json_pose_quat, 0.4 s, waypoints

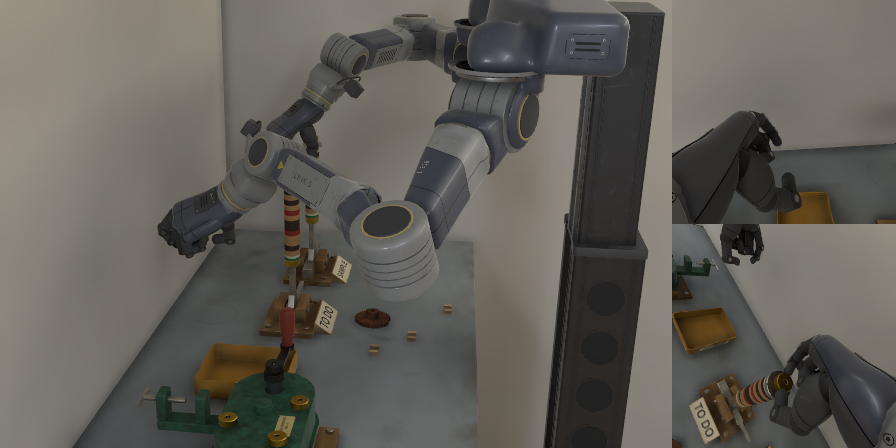R 426 -120 291, -1 0 -100, 85 53 -1, 11, tips 17 29 107, 18 64 108, 6 45 63, -10 42 57, -22 42 51. L 523 152 253, 14 -48 -86, -96 -28 0, 24, tips 16 -19 106, 17 -74 108, 7 -43 74, -10 -40 66, -21 -39 59. Base. Camera 130 1460 782, 13 -93 -34, -99 -14 1
{"right": {"position": [0.426, -0.120, 0.291], "rotation": [0.005, -0.485, -0.875, 0.001], "gripper": 0.011, "thumb": [0.017, 0.029, 0.107], "index": [0.018, 0.064, 0.108], "middle": [0.006, 0.045, 0.063], "ring": [-0.010, 0.042, 0.057], "little": [-0.022, 0.042, 0.051]}, "left": {"position": [0.523, 0.152, 0.253], "rotation": [0.156, 0.774, -0.577, 0.210], "gripper": 0.024, "thumb": [0.016, -0.019, 0.106], "index": [0.017, -0.074, 0.108], "middle": [0.007, -0.043, 0.074], "ring": [-0.010, -0.040, 0.066], "little": [-0.021, -0.039, 0.059]}, "base": [0.000, 0.000, 0.000]}

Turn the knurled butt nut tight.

{"right": {"position": [0.425, -0.120, 0.290], "rotation": [0.003, -0.776, -0.631, 0.002], "gripper": 0.000, "thumb": [0.018, 0.032, 0.104], "index": [0.019, 0.057, 0.105], "ring": [-0.011, 0.043, 0.056], "little": [-0.021, 0.042, 0.051]}, "left": {"position": [0.523, 0.153, 0.253], "thumb": [0.017, -0.020, 0.106], "index": [0.017, -0.075, 0.108], "ring": [-0.010, -0.041, 0.065], "little": [-0.021, -0.039, 0.060]}, "base": [0.000, 0.001, 0.000]}
